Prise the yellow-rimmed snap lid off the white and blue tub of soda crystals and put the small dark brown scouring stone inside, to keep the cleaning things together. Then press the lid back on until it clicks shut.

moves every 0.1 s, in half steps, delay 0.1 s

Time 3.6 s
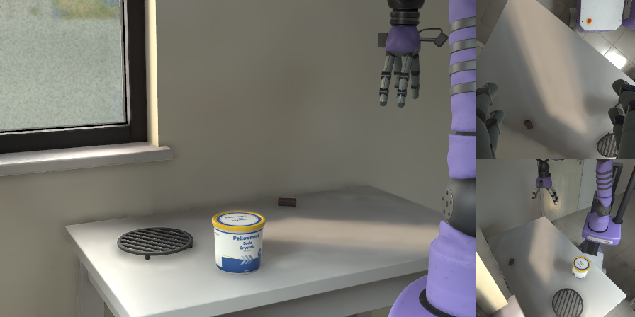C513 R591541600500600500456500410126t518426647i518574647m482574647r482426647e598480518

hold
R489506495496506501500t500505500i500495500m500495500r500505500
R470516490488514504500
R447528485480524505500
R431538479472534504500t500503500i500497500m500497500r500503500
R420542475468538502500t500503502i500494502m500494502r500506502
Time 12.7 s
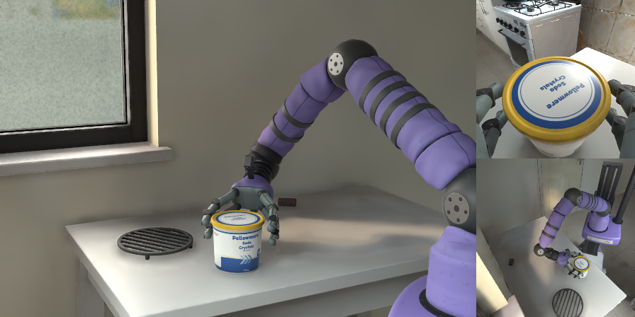C513 R505603560475543413404500527117t518433646i518566647m482567647r482434647e559522565

R500486498522504487500
R499480496528506484500
R499480496530506482500
R499482496532506482500
R499484494532506484500
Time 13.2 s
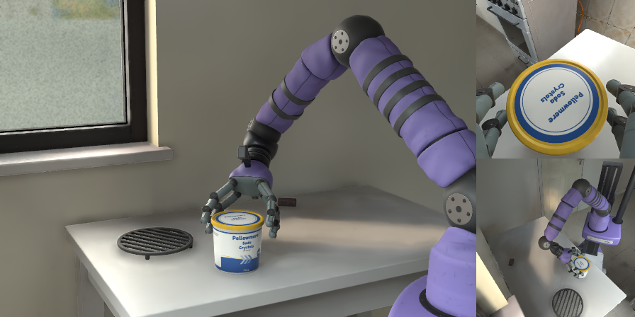C513 R505600559479564426406506532117t518433646i518566647m482567647r482434647e559511555

R499484496530508484500
R499486496530508484500
R499488494530508484500
R499490494532508486500
R497492494532508486500
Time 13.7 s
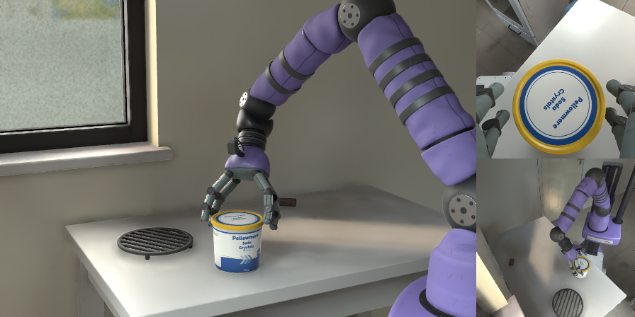C513 R505597558485585449410509542117t518433646i518566647m482567647r482434647e559498540

R497492494530510486500
R499494496530510486500
R499494496533510488500
R499496494533510488500
R499498492531510490500
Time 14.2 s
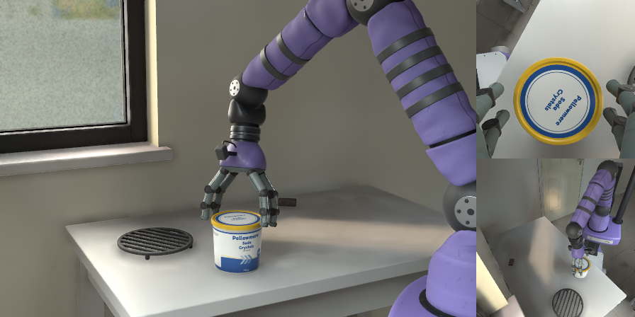C513 R505596558494597478415506553117t518433646i518566647m482567647r482434647e560491525

R497498494531508490500
R497498496527508490500
R499500496516504496500
R502500500
hold
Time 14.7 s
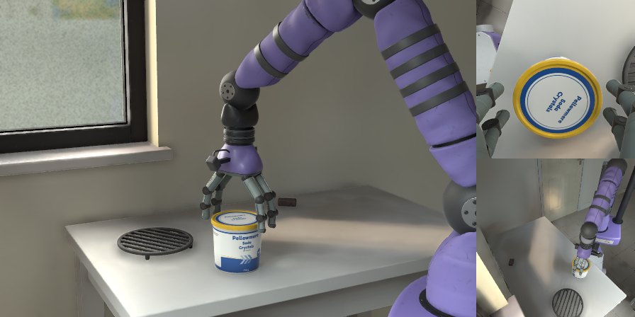C513 R504596557500600500419500558117t518433646i518566647m482567647r482434647e560488515

hold
hold
hold
hold
R500500498
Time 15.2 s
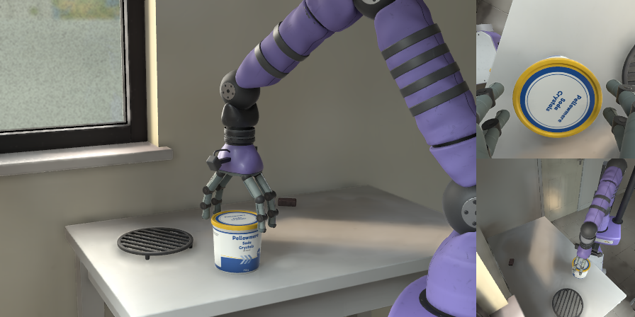C513 R505596558500600500419500558117t518433646i518566647m482567647r482434647e560488515

hold
hold
R500500500
hold
Rt500506500i500496500m500495500r500505500
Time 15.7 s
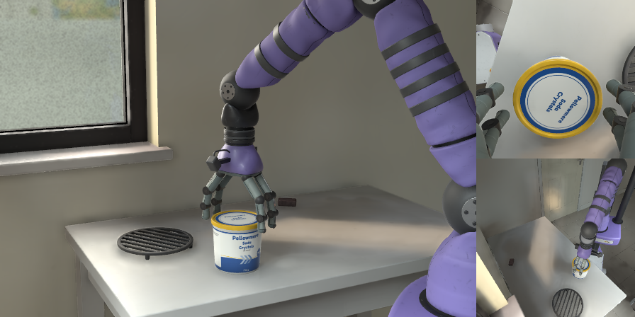C513 R504596557500600500419500558117t518433646i518566647m482567647r482434647e560488515

hold
Rt500505500r500505500
Rt500502500i500497500m500496500r500505500
Rt500501500i500497500m500496500r500505500
Rt500502500i500497500m500496500r500505500
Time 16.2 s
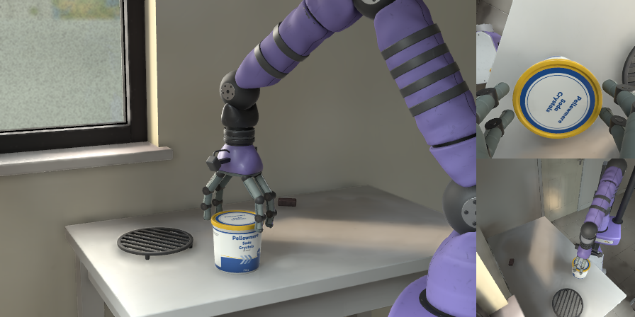C513 R504596557500600500419500558106t518440647i518561647m482561647r482441647e560488515

Rt500503500i500497500m500500499r500505500
Rt500503500i500496500m500501500r500505500
Rt500503500r500505500
Rt500503500i500501499r500500501
Rt500503500i500501500r500499500
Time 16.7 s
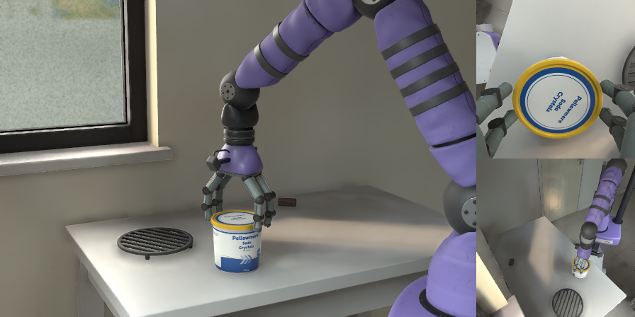C513 R504596557500600500419500558099t518443647i518559647m482561646r482445646e560488515

Rt500503500i500501500
hold
Rt500502500
Rt500502500
Rt500499501i500496501m500496501r500504501
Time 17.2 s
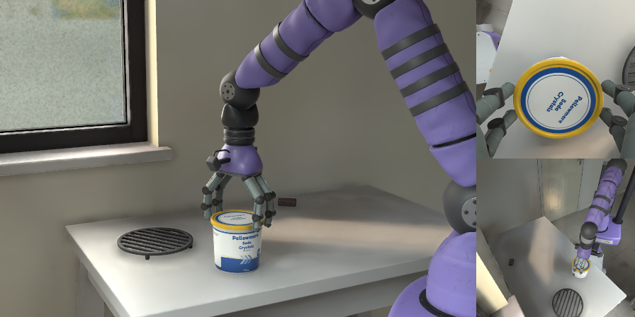C513 R504596557500600500419500558098t518446646i518560647m482561647r482444646e560488515

Rt500503501i500490501m500490501r500510501
Rt500507501i500485502m500485502r500515501
R500496500t500509500i500485501m500485501r500516500
R500486500
R502478500i500487501
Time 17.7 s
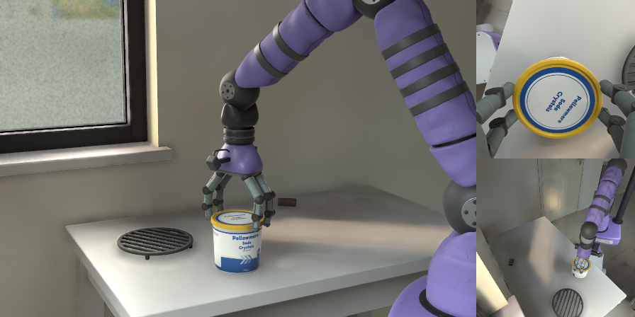C513 R504595557500600500419500558094t519447647i518557647m482558647r482446647e560488515

R500476500
R500480500
hold
hold
hold
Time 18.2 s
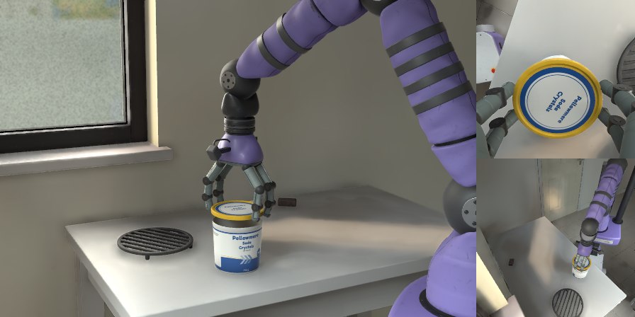C513 R504591557500600500419500558094t519447647i518557647m482558647r482446647e562487514

R506482511500502500500
R516464528500504500500
R530464556500508500500
R541476581500512500500
R547496593500514500500
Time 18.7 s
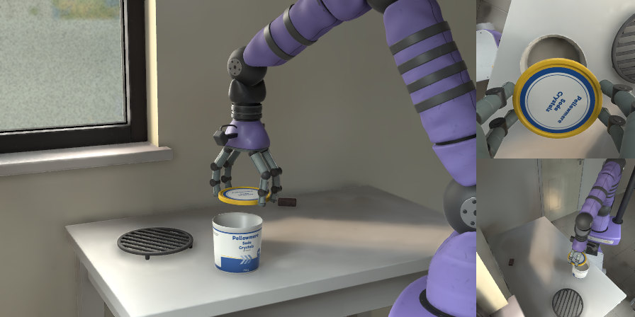C513 R509585566500600500422500562094t519447647i518557647m482558647r482446647e565486515

R547516595500514500500
R542544585500512498500
R536568572502510500500
R528586555502506500500
R521594537500504500500e465538543
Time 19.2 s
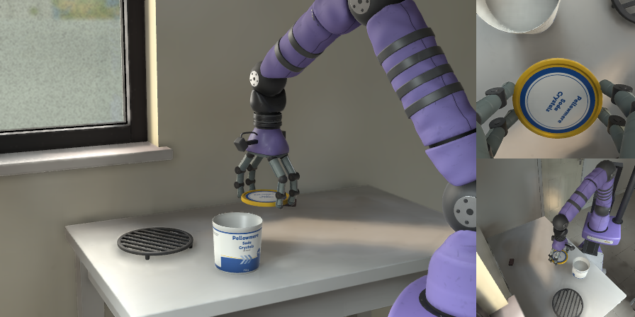C513 R520596589500600500429500570094t519447647i518557647m482558647r482446647e561491528

R511592521500504500500
R505578509
R503554504
R500534500
R500522500
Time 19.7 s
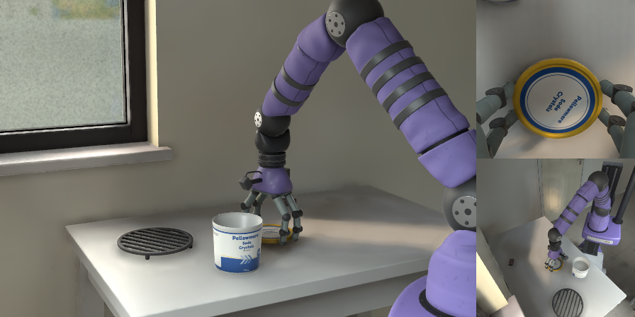C513 R523616593500600499430501572094t519447647i518557647m482558647r482446647e554500537

R500518500
R500510500
hold
hold
R502508498t500504500i500494501m500493501r500508501
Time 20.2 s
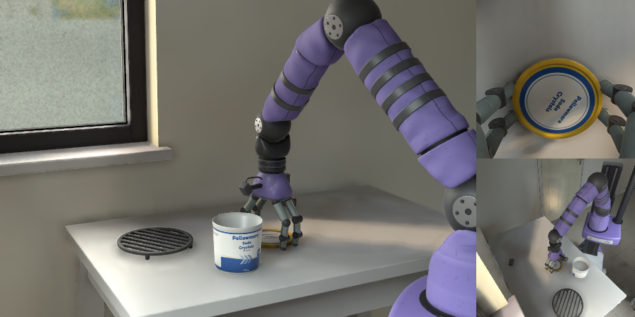C513 R523619594500600500430500572094t519447647i518557647m482558647r482446646e553501538

Rt500501500i500500501m500500501r500501500
Rt500499500i500501500m500501500r500499500
Rt500498500i500501500m500501500r500498500
Rt500498500i500502500m500502500r500497500
Rt500497500i500503500m500503500r500497500
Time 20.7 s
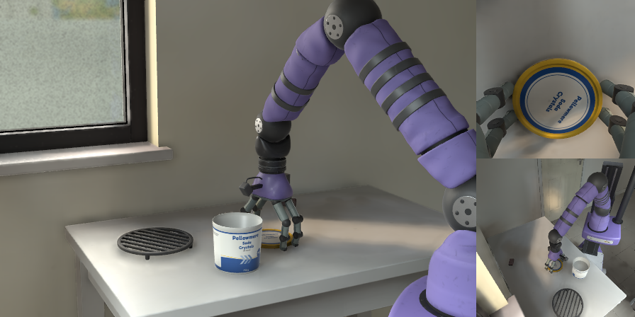C513 R523619594500600500430500572097t519445647i518558647m482560647r482445646e553501538

Rt500492500i500508500m500507500r500490500
Rt500490500i500509500m500507500r500489501
Ri500509499m500503499r500489500
Rt500498500i500505499m500499500r500492500
R500498500t500501500
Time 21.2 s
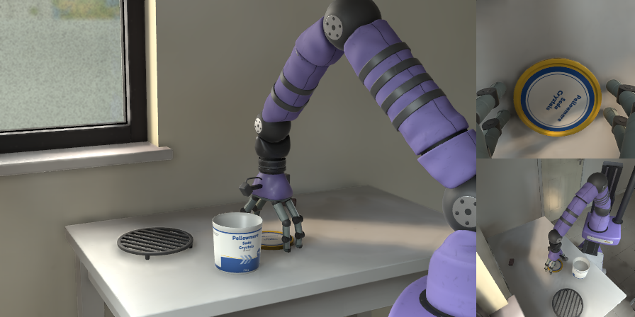C513 R523619594500600500430500572116t519435647i518567647m482567647r482434646e553502538

R500486498i500499500m500498500r500498500
R500474500i500497500m500497500r500502500
R502472500t500502500i500496501m500497501r500503501
R502478500t500505501i500492503m500493502r500509503
Rt500499500i500499500m500499500r500501500
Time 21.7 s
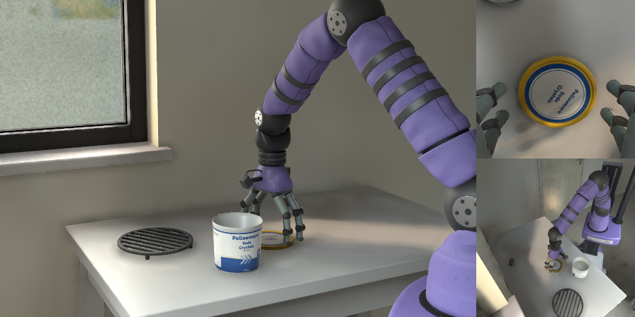C513 R523614593500600500430500572113t519437647i518566647m482563647r482433647e554500537

Rt500501501i500494501m500495501r500505501
Rt500504501i500490501m500491501r500509501
Rt500499499i500501499m500503499r500499499
R501494510500504502500t500503499i500498499m500500499r500502499
R504486528503512506500t500507498i500495498m500496498r500505498
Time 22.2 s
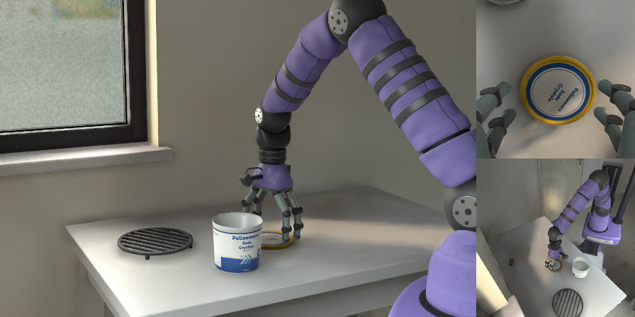C513 R523613594500600500431500572103t519439647i518559648m482558648r482440648e555499536

R508482547503520510500t500511500i500491499m500491499r500509499
R512482561502524514500t500510500i500489500m500490500r500510500
R514484571502528514500t500508500i500488500m500488500r500512500
R514488571500530514500i500488500m500488500r500512500
R514490571500528516500t500504500i500488500m500489500r500511500
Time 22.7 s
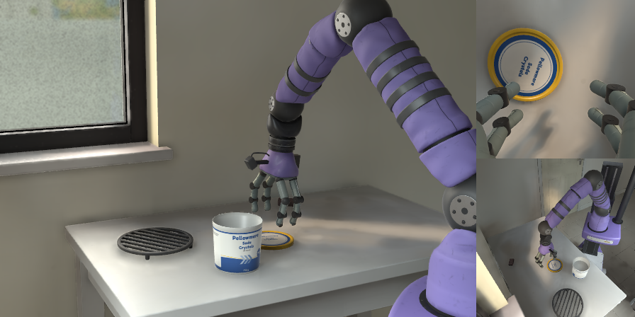C513 R525609609490599503448492585076t519453647i518545647m482545647r482453647e558500542

R514490573500528516500t500505500i500488500m500488500r500512500
R514490571500530516500t500507500i500490500m500490500r500512500
R514492571498528516500t500508500i500495500m500495500r500505500
R514492571498528516500t500511500i500496500m500496500r500505500
R514494571498528516500t500503500i500495499m500495499r500505499
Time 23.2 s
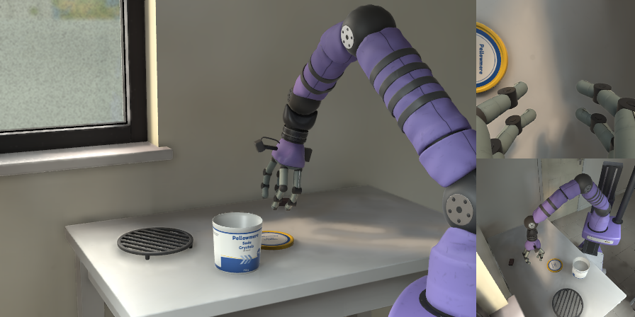C513 R528606629476597506475488596054t519462647i518532647m482532647r482467647e563506553

R514492571496528517500t500505499i500489498m500488498r500512498
R514494573494528517500t500503500i500499500m500499500r500501500
R512496571494528519500t500504500i500498500m500498500r500502500
R512496571494528519500i500505501m500505501r500495501
R516496571494526517500
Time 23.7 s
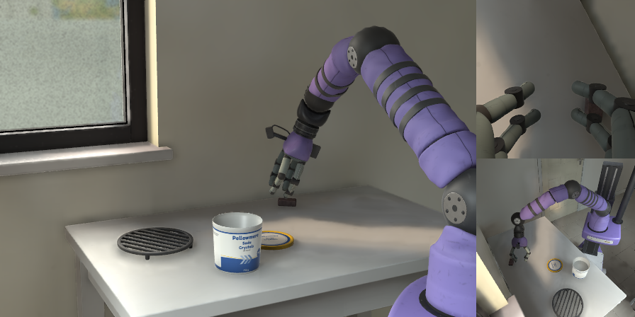C513 R531605649463592510503491600041t519469646i518526646m482526646r482473646e569516565

R514498571492526517500
R513500563494524517500
R511502551496520515500m500501500
R507502533495512509500
hold
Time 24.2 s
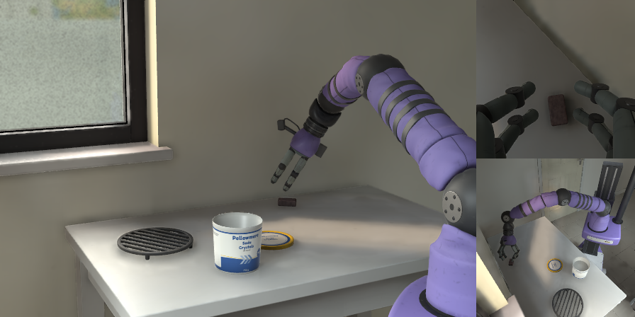C513 R534604665452587513525499597044t519470646i518529647m482529647r482470647e575529576

R500500502500502502500
hold
hold
R498516498500498500500t500501500i500498500m500498500r500502500
R497530496500496500500t500505499i500493498m500492498r500508498
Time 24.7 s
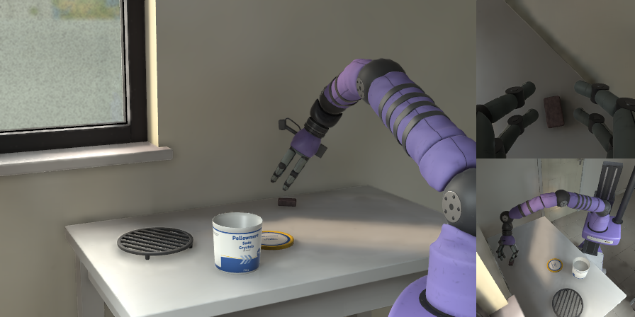C513 R534605666451586513527500596044t519470646i518529647m482530647r482470647e576532578

R497542496500496500500t500501500i500499500m500498500r500502500
R500540498t500504499i500494499m500494499r500506499
R500534498t500499501i500502501m500503501r500497501
R500524498i500502501
R500512500
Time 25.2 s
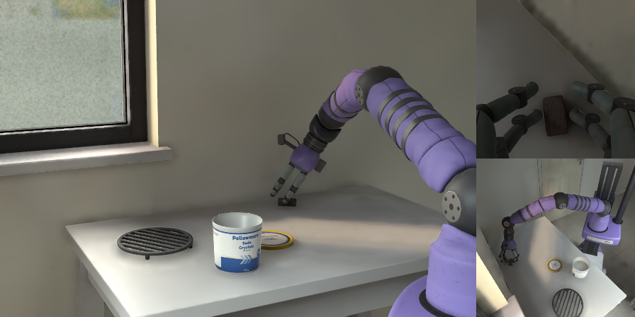C513 R534615665451586512524500597036t519473646i518525646m482525646r482475646e576535579

hold
Ri500501500
hold
Rt500503500i500497500m500497500r500503500
Rt500509500i500495500m500495500r500505500
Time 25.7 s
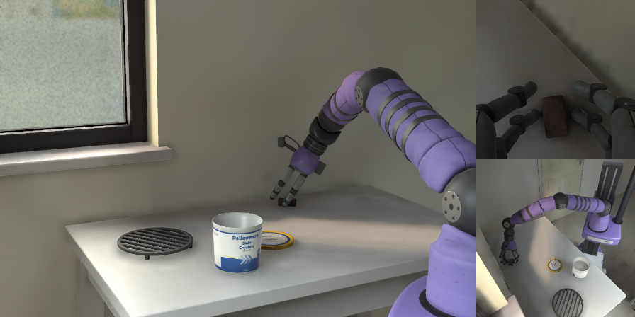C513 R534616666451586512524500597040t519472647i518528647m482527647r482472647e576536580

Rt500506500i500495500
Rt500506500i500495500m500495500r500505500
Rt500504500i500495500m500495500r500505500
Ri500495500m500495500r500505500
Rt500503499i500496499m500496499r500504499
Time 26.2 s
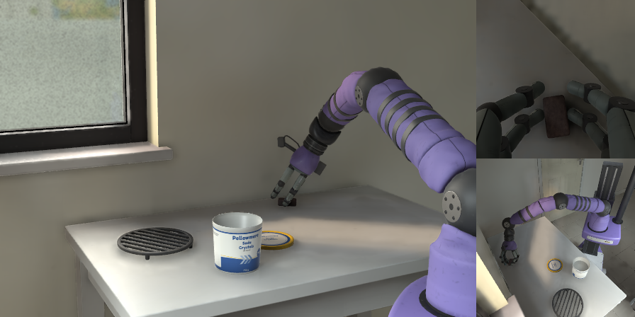C513 R534616666451586512524500597023t519481647i518521647m482521647r482479647e576536580

Rt500505498i500492497m500491497r500509497
R500498500t499500500i500499500m500497500r500504500
R500484500t500499501m500497500r500504500
R500468500m500496500
R500464498m500495499r500505499
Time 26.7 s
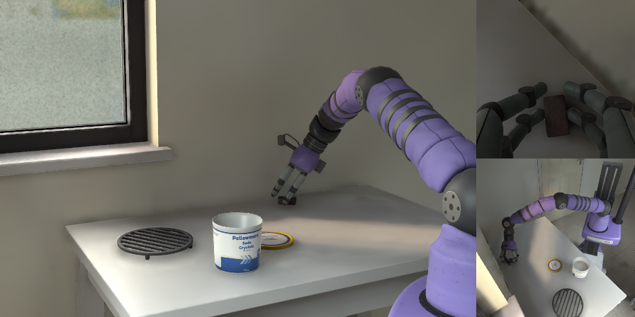C513 R534614666451586512524500597018t518483647i518517646m482521647r482479648e576536579

R500470500m500494499r500506498
R500482500
Rm500493498r500507498
hold
Rm500492498r500507498
